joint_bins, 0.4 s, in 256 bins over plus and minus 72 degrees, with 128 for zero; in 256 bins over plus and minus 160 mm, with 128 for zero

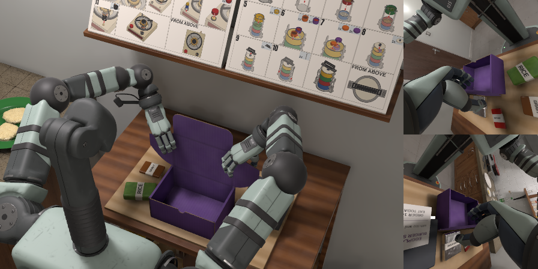R joints 121 18 34 67 10 -77 -138, 545 -123 182, 13 14 -98, -70 71 1, 47, tips 13 9 105, 18 70 106, 3 69 105, -10 70 102. L joints 122 17 26 67 -16 -76 -118, 545 118 184, 14 -14 -98, 70 71 0, 47, tips 13 -9 105, 18 -70 106, 3 -69 105, -10 -70 102. Torso joints 739. Base. Camera -416 -463 1286, 65 31 -69, 43 -91 -1

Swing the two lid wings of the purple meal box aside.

131 141 140 147 143 155 142 150 128 128 128 128 128 128 128 128 128 128 128 128 136 135 131 147 143 153 137 150 128 128 128 128 128 128 128 128 128 128 128 128 129 128 128 128
